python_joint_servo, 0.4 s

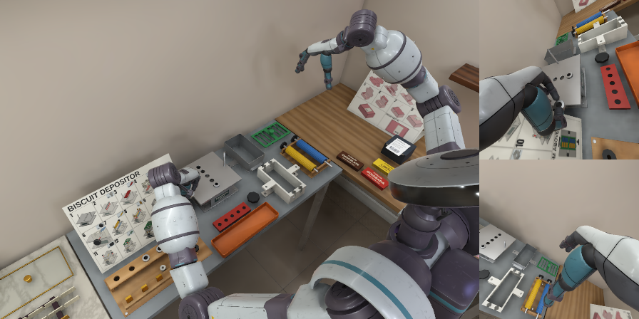R joints 92 64 -46 112 -107 98 -140, 623 -356 1397, 0 0 -100, 100 0 0, 119, tips 21 -14 152, 30 130 154, 6 130 155. L joints 49 25 -23 87 60 -86 -38, 743 154 981, 1 0 -100, -44 90 0, 8, tips 25 -38 134, 27 -79 136, 9 -54 85. Torso joints 555. Base. Camera 27 564 2052, 50 -47 -73, -66 -75 4
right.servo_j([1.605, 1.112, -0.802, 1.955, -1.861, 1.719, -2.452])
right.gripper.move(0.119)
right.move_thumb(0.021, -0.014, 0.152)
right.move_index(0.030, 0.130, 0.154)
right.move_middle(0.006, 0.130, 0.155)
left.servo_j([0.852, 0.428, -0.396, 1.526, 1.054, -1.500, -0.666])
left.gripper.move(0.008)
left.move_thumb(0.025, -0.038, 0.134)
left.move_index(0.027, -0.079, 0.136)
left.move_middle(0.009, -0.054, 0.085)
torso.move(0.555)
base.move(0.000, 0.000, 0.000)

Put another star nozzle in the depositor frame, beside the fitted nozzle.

right.servo_j([1.602, 1.113, -0.803, 1.955, -1.861, 1.717, -2.452])
left.servo_j([0.924, 0.293, -0.466, 1.450, 0.971, -1.477, -0.618])
left.gripper.move(0.000)
left.move_thumb(0.026, -0.054, 0.127)
left.move_index(0.029, -0.064, 0.129)
left.move_middle(0.009, -0.055, 0.084)
